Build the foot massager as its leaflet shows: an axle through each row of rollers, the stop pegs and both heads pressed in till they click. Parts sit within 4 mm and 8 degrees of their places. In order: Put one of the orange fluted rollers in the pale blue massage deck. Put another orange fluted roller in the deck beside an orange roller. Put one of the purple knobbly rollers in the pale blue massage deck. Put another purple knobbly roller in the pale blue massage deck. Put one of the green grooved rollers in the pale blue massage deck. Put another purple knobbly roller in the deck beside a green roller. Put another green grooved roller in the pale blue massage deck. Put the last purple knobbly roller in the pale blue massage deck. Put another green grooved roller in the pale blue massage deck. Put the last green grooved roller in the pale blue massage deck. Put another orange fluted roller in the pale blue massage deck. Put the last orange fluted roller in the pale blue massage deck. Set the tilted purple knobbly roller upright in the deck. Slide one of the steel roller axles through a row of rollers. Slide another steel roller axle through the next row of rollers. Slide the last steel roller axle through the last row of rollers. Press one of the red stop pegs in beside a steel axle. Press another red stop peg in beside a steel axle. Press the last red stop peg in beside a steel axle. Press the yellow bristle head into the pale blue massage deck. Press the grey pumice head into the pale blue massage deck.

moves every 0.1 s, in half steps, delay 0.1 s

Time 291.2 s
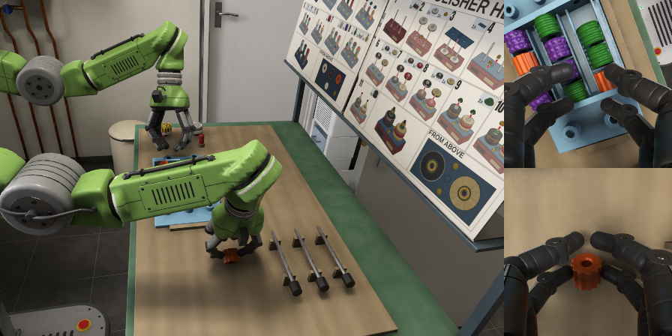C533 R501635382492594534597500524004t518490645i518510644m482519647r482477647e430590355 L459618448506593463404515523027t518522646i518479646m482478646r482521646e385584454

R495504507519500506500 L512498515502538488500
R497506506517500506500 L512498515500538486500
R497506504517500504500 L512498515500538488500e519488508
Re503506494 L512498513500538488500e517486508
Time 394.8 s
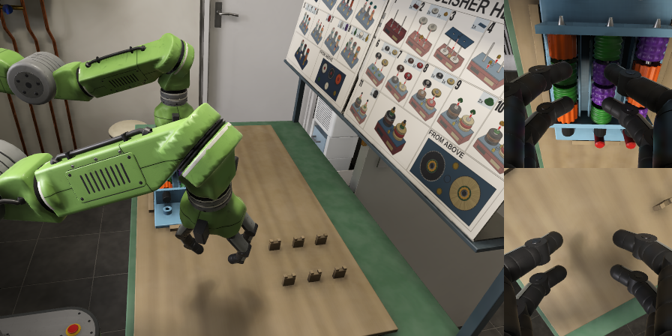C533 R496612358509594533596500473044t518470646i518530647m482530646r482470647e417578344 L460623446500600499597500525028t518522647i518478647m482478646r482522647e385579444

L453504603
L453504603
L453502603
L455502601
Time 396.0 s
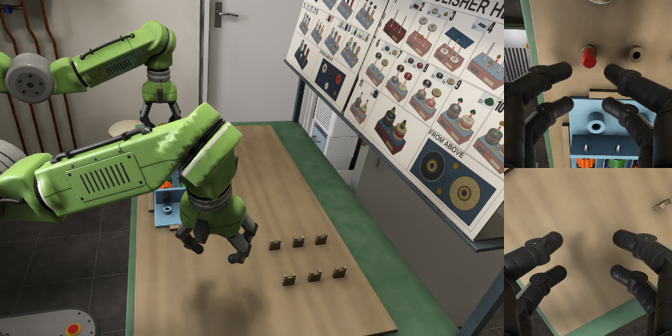C533 R496612359509594533596500473044t518470646i518530647m482530646r482470647e417578344 L444626483500600500597500525028t518522647i518478647m482478646r482522647e376584454

L500518498
L500528498
L500532498
L498532500
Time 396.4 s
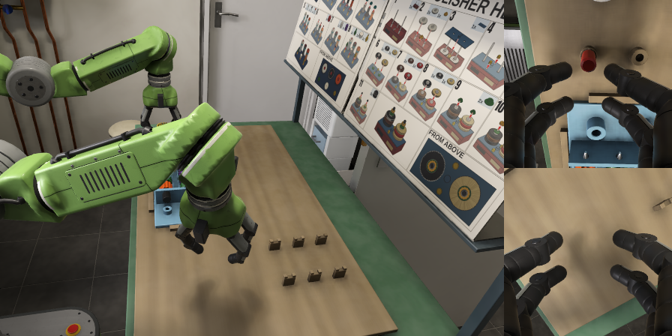C533 R496612359509594533596500473044t518470646i518530647m482530646r482470647e417578344 L444631483499600500597501525028t518522647i518478647m482478646r482522647e376587453

L498528500t500496500i500503500m500502500r500496500e498524498
L498520500t500494500i500505500m500505500r500494500
L498512498i500505500
Lt500498499i500502499m500501500r500498499
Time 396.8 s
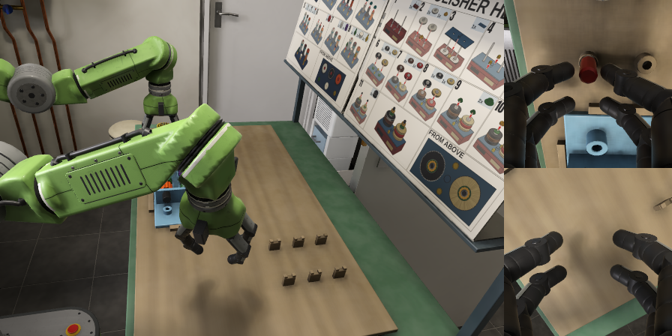C533 R495612359509594533596500473044t518470646i518530647m482530646r482470647e417578344 L444635483500600500597500525021t518517647i518481647m482481646r482519647e375590453

Li500502500m500502500r500498500
Lr500499500
Lt500496500i500504500m500505500r500495500
Li500505500r500494500
Li500505500m500505500
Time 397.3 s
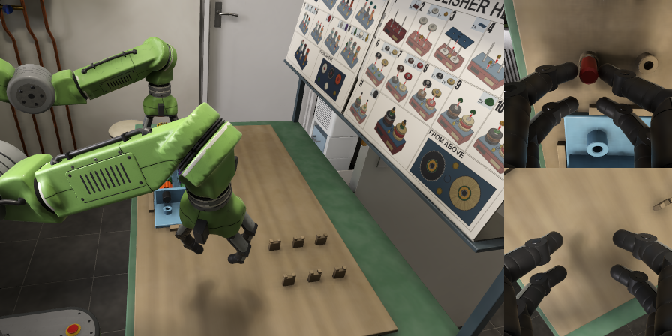C533 R495612359509594533596500473044t518470646i518530647m482530646r482470647e417578344 L444636483500600500597500525015t518515646i518484647m482485647r482515647e375590453

Lt500501500i500500499m500505500r500495500
Li500500499m500505500r500494500
L498500500m500505500r500494500
Lm500505500r500495500
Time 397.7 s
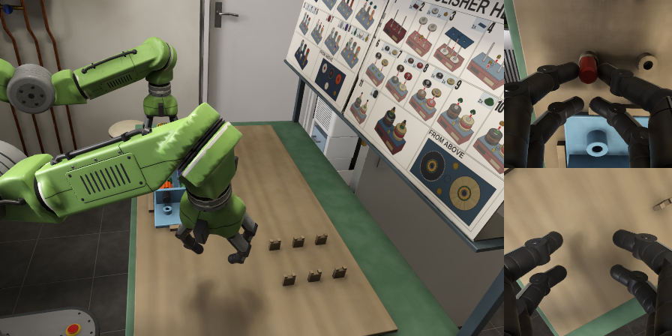C533 R496612359509594533596500473044t518470646i518530647m482530646r482470647e417578344 L444635483500600500597500525015t518515647i518484647m482490647r482509647e375590453

Lm500505500
Lt500495498i500507498m500506497r500493496
Lt500490496i500514495m500513493r500486492
Lt500486494i500519492m500518490r500481489
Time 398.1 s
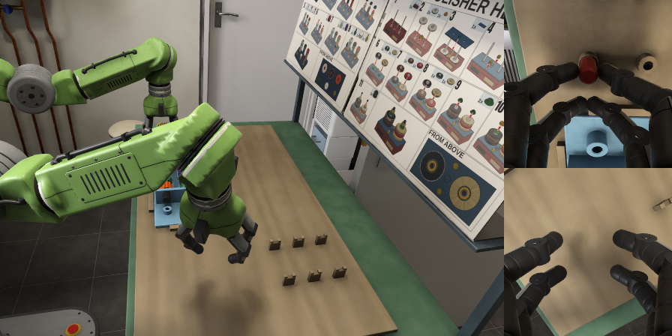C533 R496612359509594533596500473044t518470646i518530647m482530646r482470647e417578344 L444636483500600500597500525013t518514646i518485646m482493647r482506647e375590453

Lm500517491
Lt500488495
Lr500483491
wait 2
L498492500
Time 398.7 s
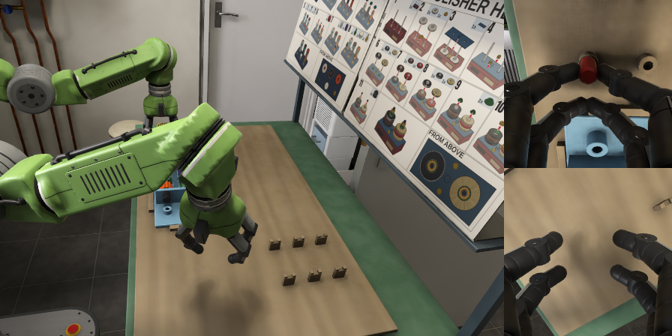C533 R496612359509594533596500473044t518470646i518530647m482530646r482470647e417578344 L444636483500600500597500525011t518513646i518486646m482494646r482505646e375590453

L498484500
L498464500
L497446496
L503430477
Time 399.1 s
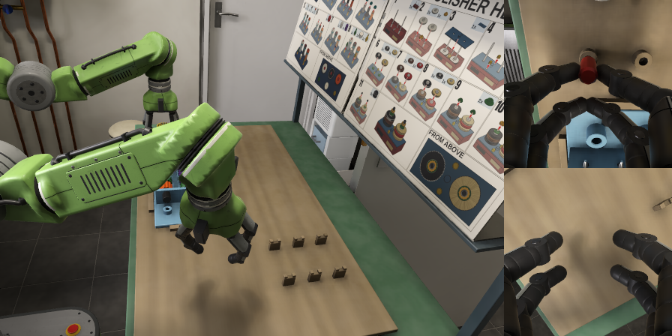C533 R496612359509594533596500473044t518470646i518530647m482530646r482470647e417578344 L444629483500600500597500525011t518513646i518486646m482494646r482505646e376587453

L508428455
L517446429e508468483
L522474408500500500500e507488479
L525490398e511496474
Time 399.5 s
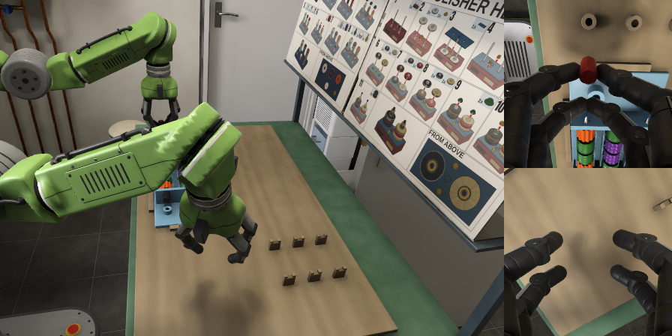C533 R495612359509594533596500473044t518470646i518530647m482530646r482470647e417578344 L447619470500600501597500525011t518513646i518486646m482494646r482505646e377580450

L524494396e513494474
L524494396e517496476
L524494396e523494475
L524494396e527494472
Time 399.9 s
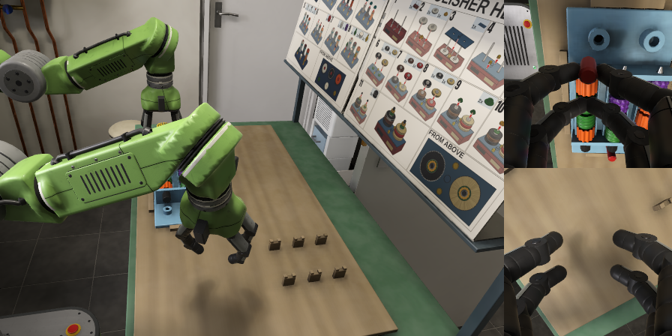C533 R496612359509594533596500473044t518470646i518530647m482530646r482470647e417578344 L453618448500600501597500525011t518513646i518486646m482494646r482505646e380579445

L524494396
L522494396
L525492398
L525492398
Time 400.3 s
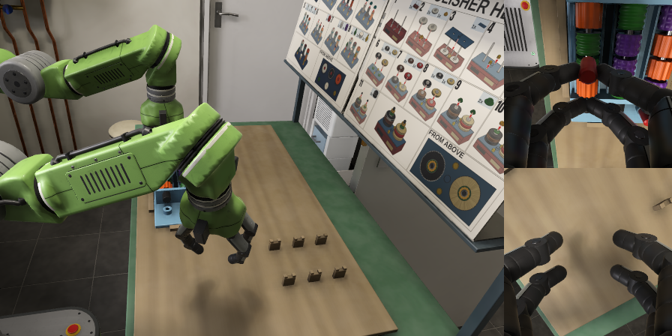C533 R496612358509594533596500473044t518470646i518530647m482530646r482470647e417578344 L458616427500600501597500525011t518513646i518486646m482494646r482505646e386577438

L523498400
L520516409
L516538425
L508554457
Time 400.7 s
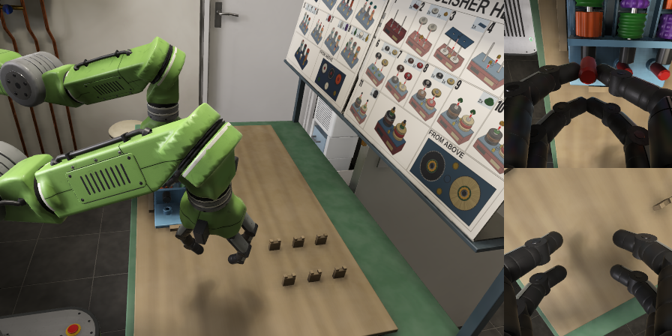C533 R496612358509594533596500473044t518470646i518530647m482530646r482470647e417578344 L463620408499600501597500525011t518513646i518486646m482494646r482505646e392576431

L502558486
L498540502
hold
hold
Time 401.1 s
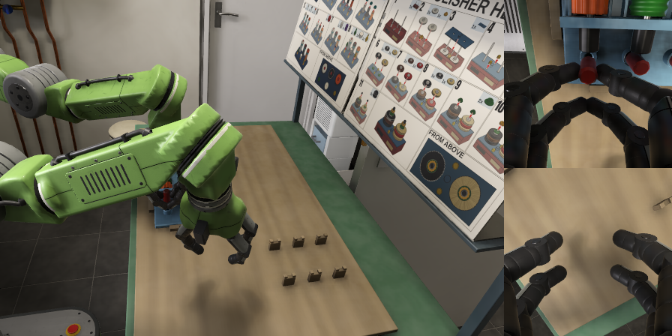C533 R496612359509594533596500473044t518470646i518530647m482530646r482470647e417578344 L464628406500600500597500525011t518513646i518486646m482494646r482505646e392581430

hold
hold
hold
hold
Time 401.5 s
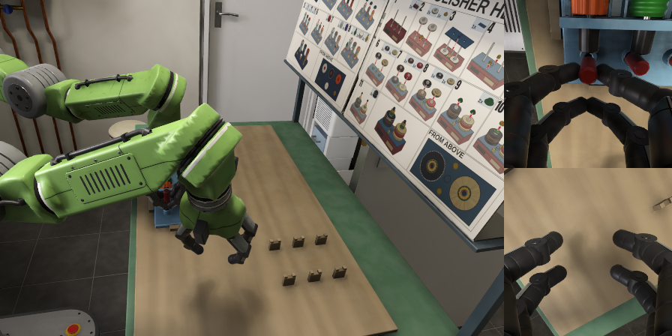C533 R496612358509594533596500473044t518470646i518530647m482530646r482470647e417578344 L464628406500600500597500525011t518513646i518486646m482494646r482505646e392581430

L497500504
hold
L498498502
hold
hold
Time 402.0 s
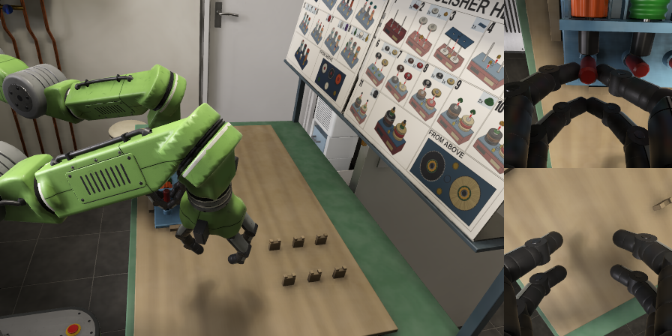C533 R496612358509594533596500473044t518470646i518530647m482530646r482470647e417578344 L464628406500600500597500525011t518513646i518486646m482494646r482505646e392581430

L498502500t501490496i500516493m500515492r500484492
L498506498m500514493r500485493
L498512498t500491497i500515494
L498514500i500514494m500513494r500486493
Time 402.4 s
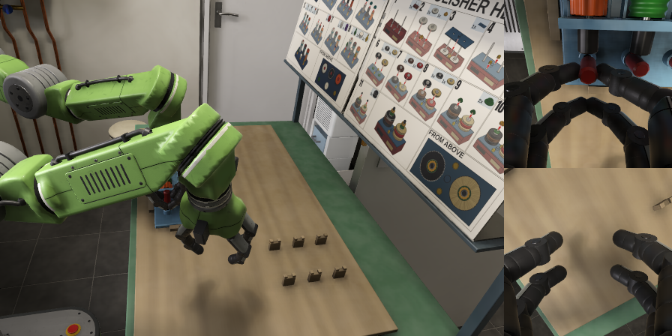C533 R496612358509594533596500473044t518470646i518530647m482530646r482470647e417578344 L464629406500600500597500525011t519513646i518486646m482494646r482505646e392582430

L498512500t500491497
L496510501m500512494
L496510503
L496510503
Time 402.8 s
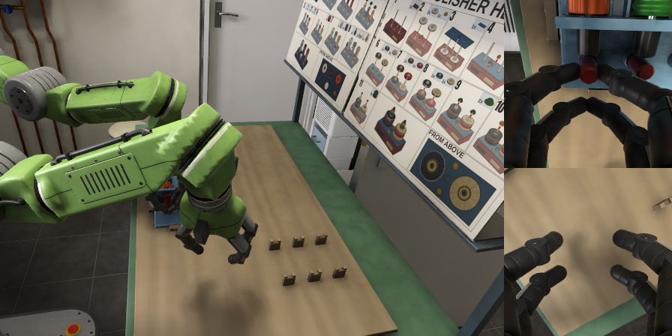C533 R496612358509594533596500473044t518470646i518530647m482530646r482470647e417578344 L464631406500600500597500525011t519513646i518487646m482494646r482505646e392583430

Lt500492497i500513495r500487494
hold
hold
L498506502t500486494i500520491m500520490r500479489
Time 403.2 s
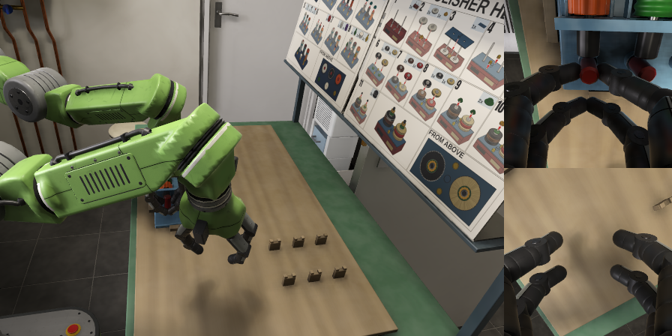C533 R495612358509594533596500473044t518470646i518530647m482530646r482470647e417578344 L464632406500600501597500525011t519514646i518487646m482494646r482505646e392583430

L496510503t500479489i500529484m500529482r500471481
L496512501t500478489r500470480
L496514501i500529484m500529481
L496516503
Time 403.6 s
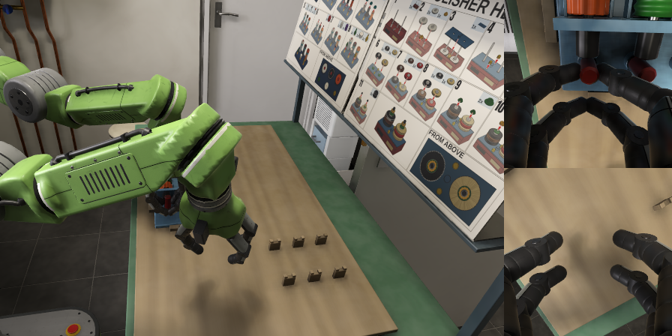C533 R495612358509594533596500473044t518470646i518530647m482530646r482470647e417578344 L464633406500600501597499525009t519513646i518487645m482494646r482504646e392583430

L496520503
L494522503
L496522503
hold
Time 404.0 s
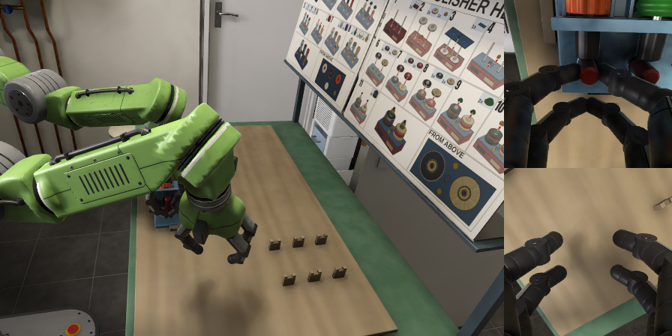C533 R495612358510594533596500473044t518470646i518530647m482530646r482470647e417578344 L464634406501600501597499525009t519512646i518487645m482494645r482504646e392584430

hold
hold
L494506503
L494496503t500484493i500523490m500523488r500477487
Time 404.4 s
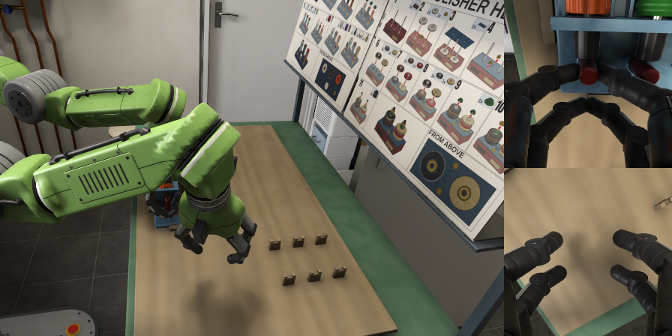C533 R495612358510594533596500473044t518470646i518530647m482530646r482470647e417578344 L464634406501600501597499525009t519512645i518487645m482494645r482504646e392584430

L496494503t500494497i500508497m500508496r500492496
Lt500500499i500500499m500499500r500501500
Lt500501500i500499500r500501500
Lt500502500m500499500r500501500
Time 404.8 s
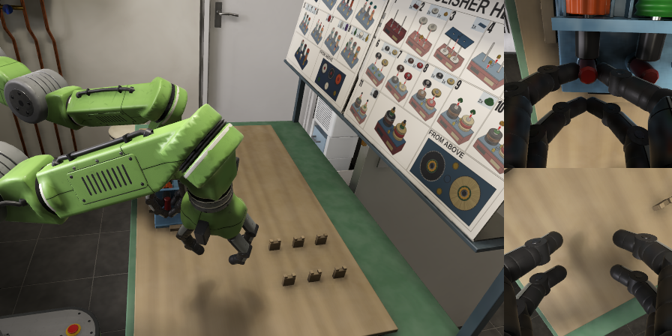C533 R496612358509594533596500473044t518470646i518530647m482530646r482470647e417578344 L464633406500600501597500525013t519514646i518485645m482492646r482506646e392584430

Lt500502500i500499500m500498500r500502500
Lt500504500i500496500m500494500r500505500
Lt500505500i500495500m500491500r500511500
Lt500503500i500495501
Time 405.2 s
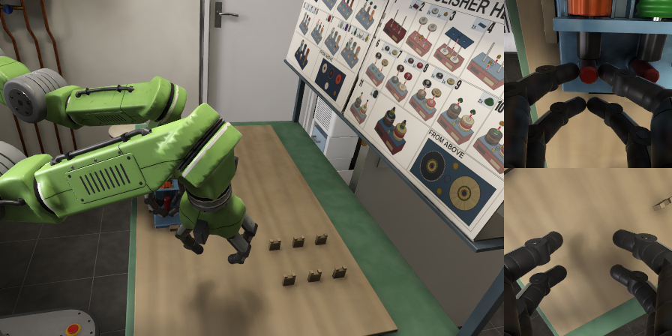C533 R496612358509594533596500473044t518470646i518530647m482530646r482470647e417578344 L464633406500600500597500525019t519517646i518483645m482489646r482509646e392584430

Lt500500501i500498501m500494500r500508500
Li500501501
hold
L498494500
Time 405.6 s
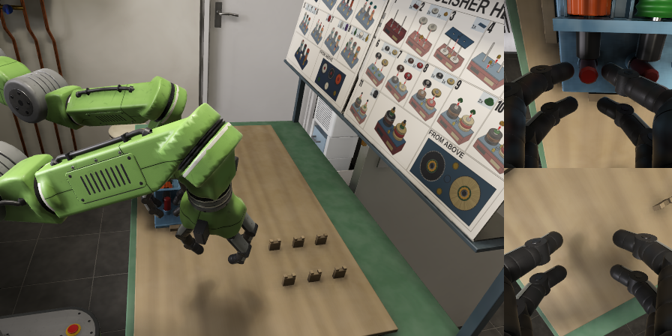C533 R496612358509594533596500473044t518470646i518530647m482530646r482470647e417578344 L464633406500600500597500525023t519519647i518480647m482482646r482518646e392584430

L498470502
L495448509
L489442538
L480454573t500503500i500498500m500497500r500503500
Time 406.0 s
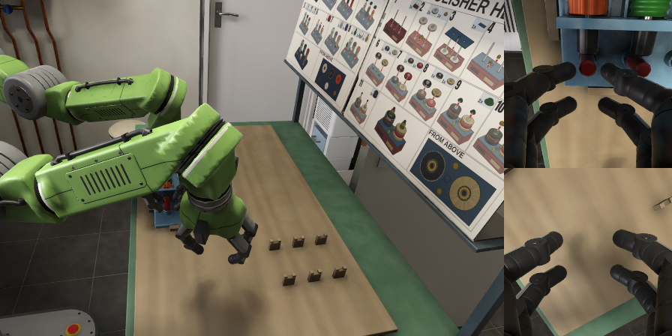C533 R496612358509594533596500473044t518470646i518530647m482530646r482470647e417578344 L464628406500600500597500525021t519518647i518481647m482482646r482518646e392581430

L475474598t500508500i500492500m500492500r500508500
L472492609t500514500i500487500m500487500r500514500
L472502611t500513500i500487500m500487500r500513500
L473502613i500491500
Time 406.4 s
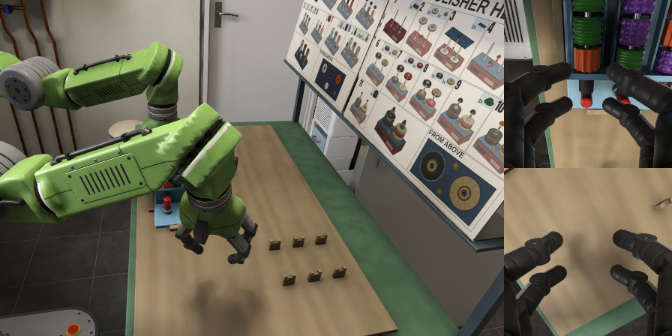C533 R495612359509594533596500473044t518470646i518530647m482530646r482470647e417578344 L459622426501600500597500525040t519529647i518473647m482473646r482528647e384580439

L472500611
L472500611
L472502609
L472502611
